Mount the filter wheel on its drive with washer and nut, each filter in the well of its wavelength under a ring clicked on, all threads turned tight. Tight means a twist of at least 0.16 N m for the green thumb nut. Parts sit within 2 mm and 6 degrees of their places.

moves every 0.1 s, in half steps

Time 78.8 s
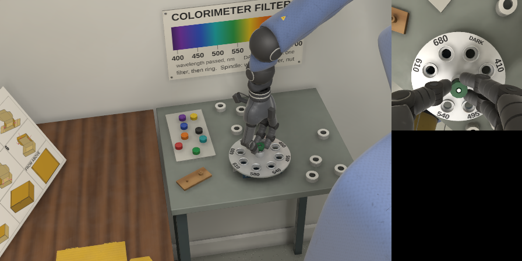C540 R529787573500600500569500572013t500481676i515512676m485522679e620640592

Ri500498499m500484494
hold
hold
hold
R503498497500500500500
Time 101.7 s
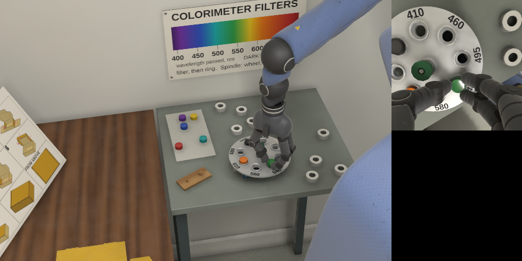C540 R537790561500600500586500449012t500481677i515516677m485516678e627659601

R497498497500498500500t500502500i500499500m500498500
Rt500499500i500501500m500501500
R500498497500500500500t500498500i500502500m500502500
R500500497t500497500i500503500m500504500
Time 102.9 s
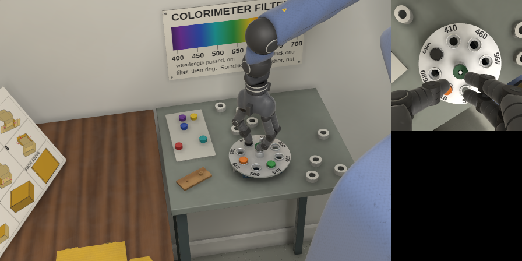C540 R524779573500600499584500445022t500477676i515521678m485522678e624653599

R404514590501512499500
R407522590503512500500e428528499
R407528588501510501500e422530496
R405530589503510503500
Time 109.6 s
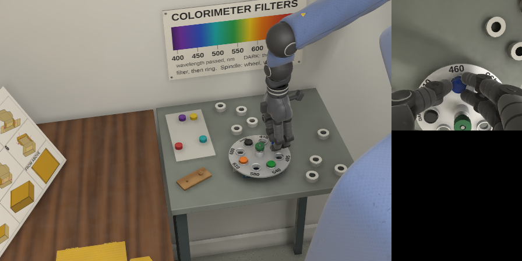C540 R543790581500600500533500406013t500482676i515516678m485517678e640662602

R500500497500498500500t500499500i500499500m500499500
Rt500499500i500502500m500502500
R500500497500502500500t500498500i500503500m500503500
R500500497500502500500t500498500i500504500m500504500
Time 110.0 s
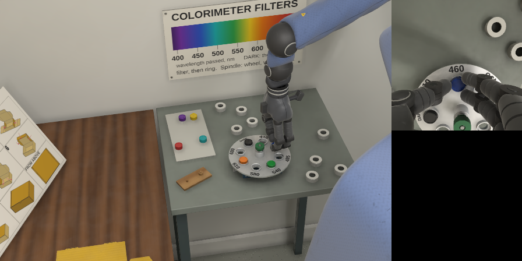C540 R543790581500600500533500406015t500480676i515517678m485517677e640662603

R499496499500498500500t500498500
R499484499i500502500m500503501
R496470498501502501500t500499500i500502500
R484464509t500499500
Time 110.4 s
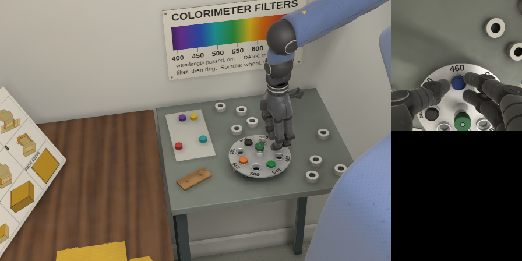C540 R543788581500600500534500406020t500478676i515521678m485521678e641661602

R467468526
R441482548e451492497
R423496564e434500499
R413508574e421512500
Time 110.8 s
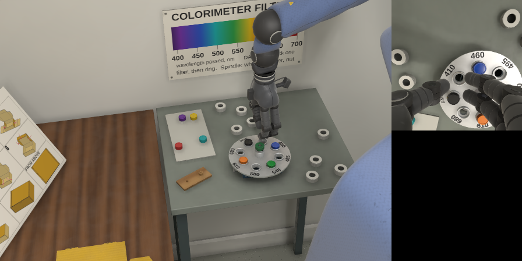C540 R532784590500600499533500406021t500477676i515521678m485521678e633658601

R410514576
R410514576
R410512576
R407514576503500500500e404524491
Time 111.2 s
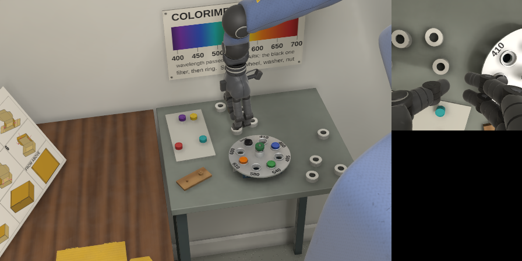C540 R513788607500600499533499406022t500477676i515522678m485521678e615663601

R407516576e403524487
R409518575e400530484
R411520575e403536481
R417522572
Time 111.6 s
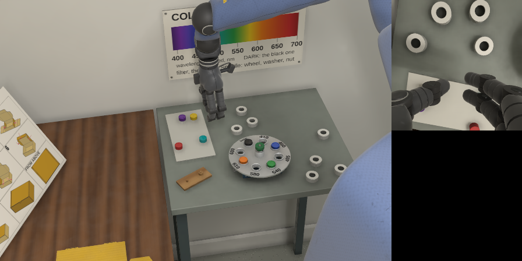C540 R494792623501600499533499406022t500477676i515522678m485521678e594668597

R426524564
R445520546
R464516529
R483508514
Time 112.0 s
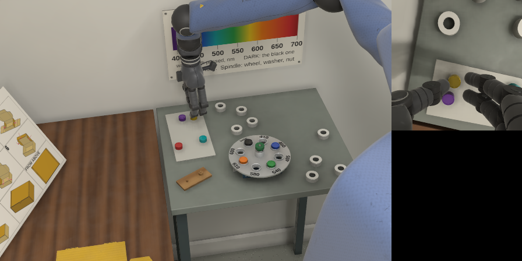C540 R482797634501600499533499406022t500477676i515522678m485521678e579675593

hold
hold
hold
R499510499
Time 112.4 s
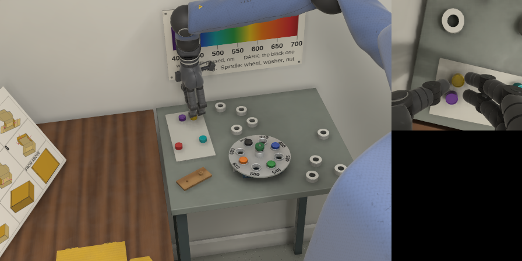C540 R481797635500600500533500406022t500477676i515522678m485521678e578675593

R499520499
R500526497
R501520499
R500510497
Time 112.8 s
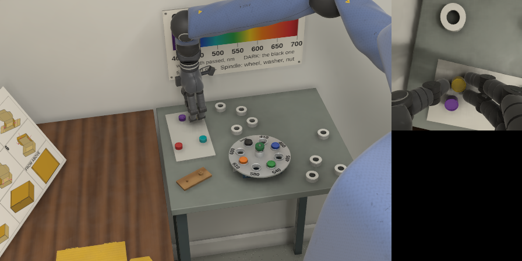C540 R481802635500600500533500406022t500477676i515522678m485521678e578679593

hold
hold
R500500497t500504500i500495500m500496500
hold
Rt500505500m500495500
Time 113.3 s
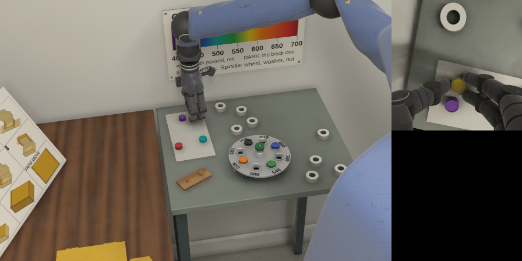C540 R481802635500600500533500406018t500479677i515518678m485519678e578679594

Rt500505500i500495500m500495500
Rt500501500i500499500m500499500
Rt500503498i500498499m500499499
Rt500507497i500497498m500497498
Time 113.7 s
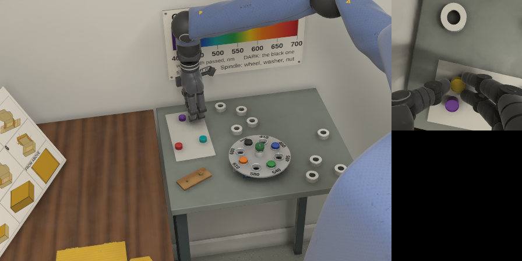C540 R481802635500600501533501406016t500479677i515517678m485517678e578679594

Rt500509497i500495498m500495498
R499492496
R499480496
R508470485i500495498
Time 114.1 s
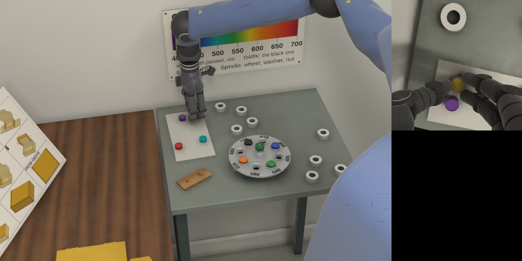C540 R481801635500600500533500406013t500481676i515517678m485516677e578678593

R521470464i500494498
R536474436
R551474411e566468518
R560470397e573462516
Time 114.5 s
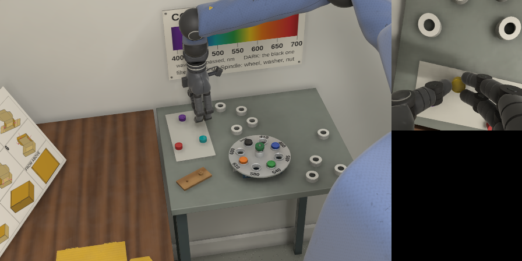C540 R488796623500600501533501406013t500481676i515517678m485516677e589672596

R564466390
R564468387
R564468387
R564468387e558476506
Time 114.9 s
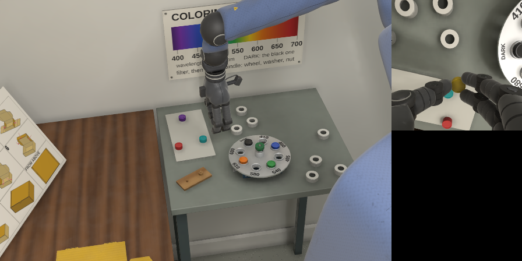C540 R502789601499600501533501406013t500481676i515517678m485516677e605665599

R564468387e552474503
R563470386e545478501
R563470386e542482501
R561486393e532492502
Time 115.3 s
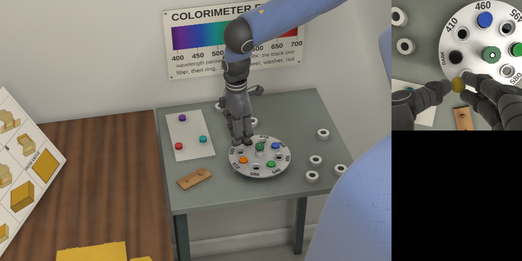C540 R515783578499600501533501406013t500481676i515517678m485516677e615659599

R558512399e522506506
R546530418
R530534442
R515524467
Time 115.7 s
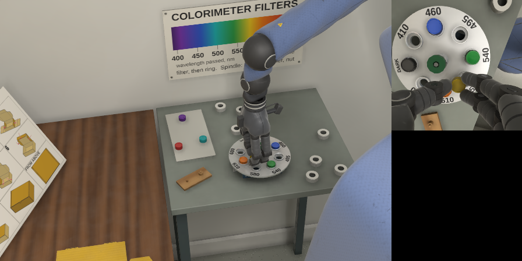C540 R525787561500600501533501406013t500481676i515517678m485516677e617660601

hold
hold
hold
R500500494
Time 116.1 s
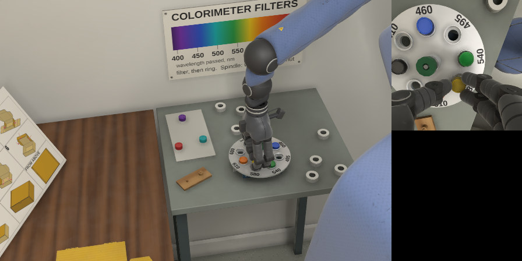C540 R526789560500600500533500406013t500481676i515517678m485516677e617662601

R502502493
R500504494
R500504497
R500504497
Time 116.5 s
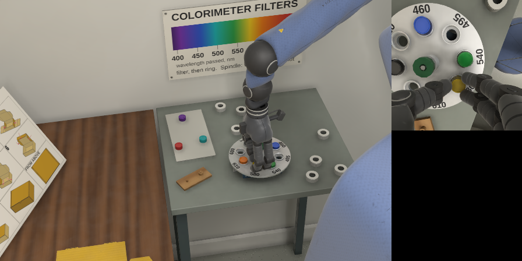C540 R527790559500600500533500406013t500481676i515517678m485516677e617662601

R500502497
hold
hold
hold
R497498497
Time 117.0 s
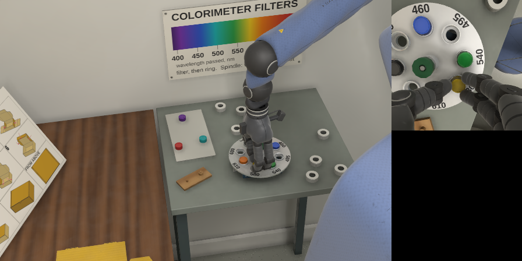C540 R527790559500600500533500406013t500481676i515516678m485516677e617663601

hold
R499500499
hold
hold
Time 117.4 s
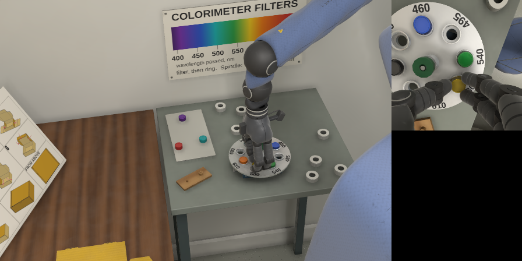C540 R526791559500600500533500406013t500481676i515516678m485516677e617663601

hold
R499498496500498500500t500503499i500497499m500498500
Rt500501500i500499500m500499500
Rt500499500i500502500m500502500
Rt500497500i500503500m500503500
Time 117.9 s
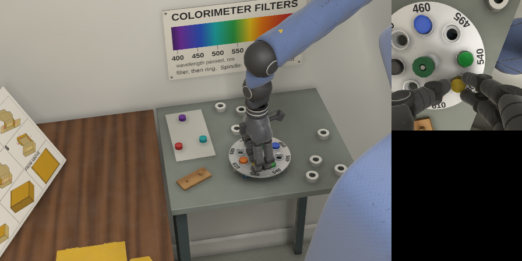C540 R526791559500600500534500406016t500479677i515518678m485517678e617663601

Ri500503500m500503500
R499496499
R499484499i500502500m500502500
R497472500500502500500m500502500
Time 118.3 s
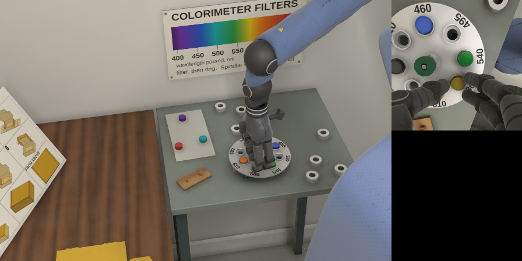C540 R526789559500600500534500406020t500477677i515520678m485520678e617662601

R480472511
R458480526i500501500e480490494
R432490542m500501500e456498492
R415496555501502499500e442506491
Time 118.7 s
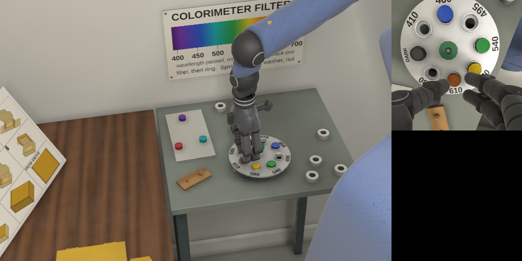C540 R516786566500600499533499406022t500477677i515521678m485521678e613660600

R405504562e434514491
R400510566501502501500e430520489
R400512566e428522488
R402516565503502503500e421524483
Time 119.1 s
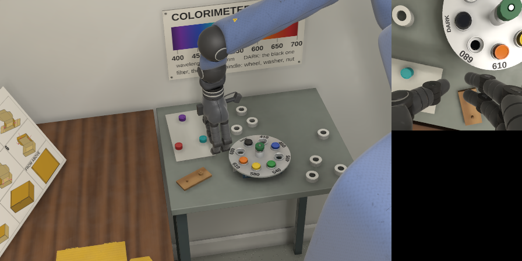C540 R496788580501600499532499405022t500477677i515521678m485522678e598663597

R400520563
R402522562501502501500
R409524561
R421526553504502502500
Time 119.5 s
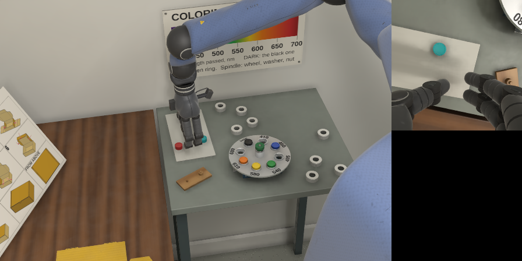C540 R476793593501600499531498405022t500477677i515521678m485522678e581669592

R439522538504502502500
R461518523
R483510511
hold
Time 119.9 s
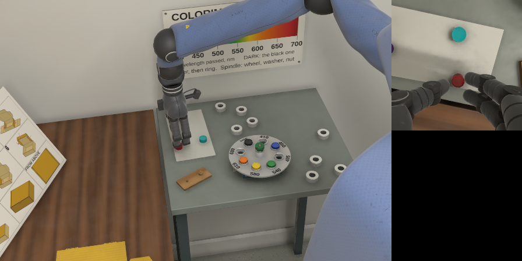C540 R469797598501600500530499405022t500477677i515521678m485522678e572673589

hold
hold
R497510497
R497522497e492518500
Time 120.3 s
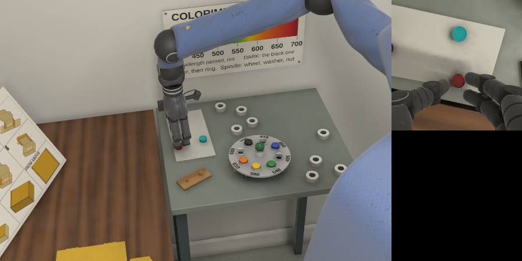C540 R469798598500600500530500405022t500477677i515521678m485522678e572674589

R500526497e493520501
R500520497e496516501
R500512497e494512500
hold
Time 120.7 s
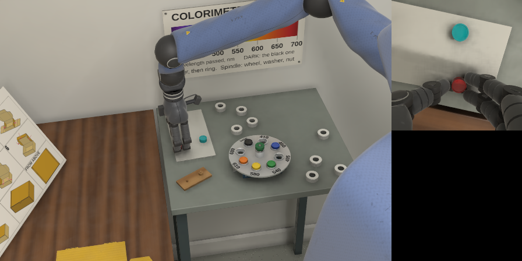C540 R469802598500600500530500405021t500478676i515521678m485522678e571676589

Rt500499500
hold
Rt500504500i500496500m500496500
hold
Rt500505500i500495500m500495500
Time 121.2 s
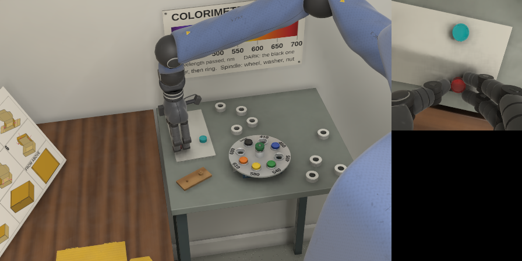C540 R469802598500600500530500405017t500479677i515518678m485518678e571676589

Rt500505500i500495500m500495500
Rt500501500i500495500m500495500
Rt500502499i500499500m500499500
Rt500506498i500498499m500499499
Rt500509497i500496498m500497498
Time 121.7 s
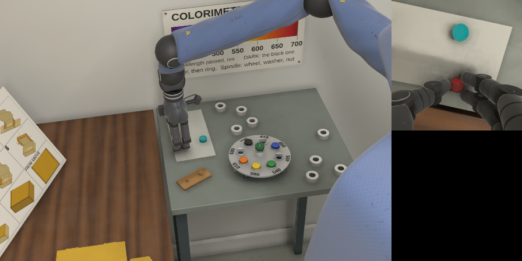C540 R469802598500600501530501405015t500479677i515516678m485516678e571676589

R500500497t500510497i500495498m500496498
R500488494m500495499
R504474493t500509497i500494498m500495499
R525466485m500495498
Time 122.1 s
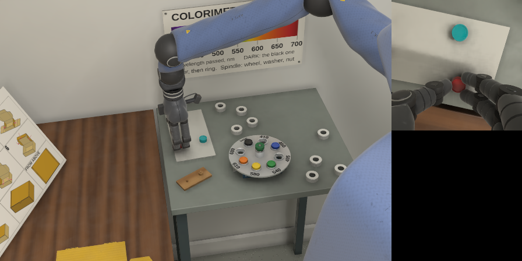C540 R469800598500600500530500405013t500481677i515516678m485516678e572674589

R550468475500502500500
R583466463
R605462454500502500500
R616462446497502500500e605468530
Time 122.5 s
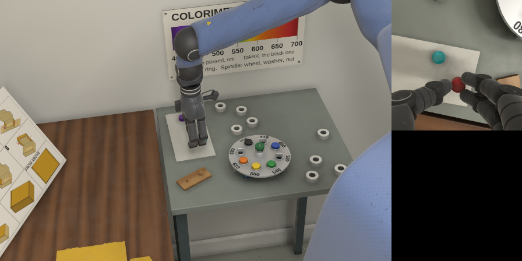C540 R485793592500600501529501404012t500481677i515516678m485516678e588668595

R618466444497504500500e603470524
R615474444
R606484450
R582496462497502497500
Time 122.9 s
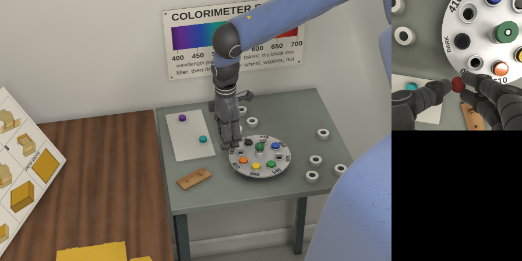C540 R508788581499600501527501404012t500481677i515516678m485516678e609663600

R555504473
R526506484
hold
hold
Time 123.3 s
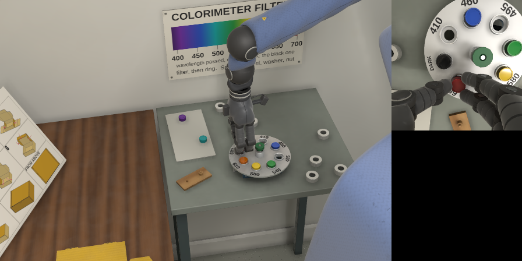C540 R516789577499600500526500404012t500481677i515516678m485516678e615664601

hold
R500500497
R500502497
R500504497
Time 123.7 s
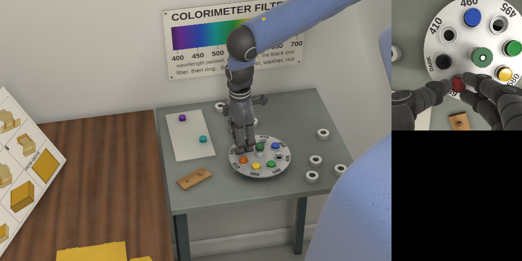C540 R516789577500600500526500404012t500481677i515516678m485516678e615664601

R499502499
R499502499
R497502497
hold
